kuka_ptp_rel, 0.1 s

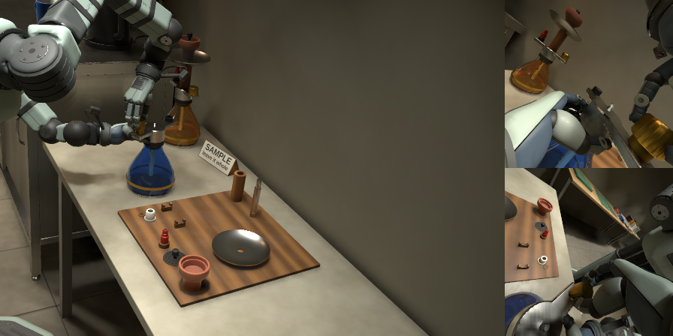R joints 123 -17 -33 90 -68 -65 -143, 405 -227 216, 0 -1 -100, -100 -3 0, 23, tips 13 21 104, 20 56 106, 5 56 105, -8 36 47. L joints 62 -3 53 69 -48 22 -16, 467 -235 156, -1 -100 0, -100 1 0, 50, tips 14 -6 105, 19 -69 105, 4 -69 105, -9 -67 102. Torso joints 726. Base. Camera -751 -937 834, 84 28 -46, 39 -91 15

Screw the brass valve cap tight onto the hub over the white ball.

R: PTP_REL {A1 -0.02, A2 0.04, A3 0.01, A4 -0.05, A5 0.01, A6 -0.03, A7 0.01}
R: GRIP(7.5)
L: GRIP(35.8)
